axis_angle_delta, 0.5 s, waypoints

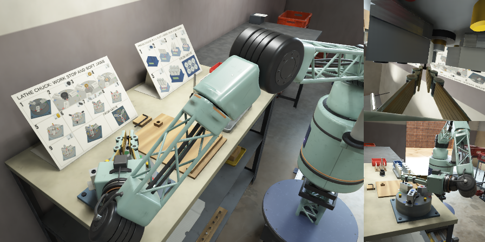R 596 693 170, 65 -75 -11, 76 65 0, 12. Base. Camera 94 1133 701, 45 -67 -58, -83 -56 1

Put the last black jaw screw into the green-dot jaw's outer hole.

position: 0.0 0.0 -1.2; gripper: 0.0
base: 0.0 0.1 0.0
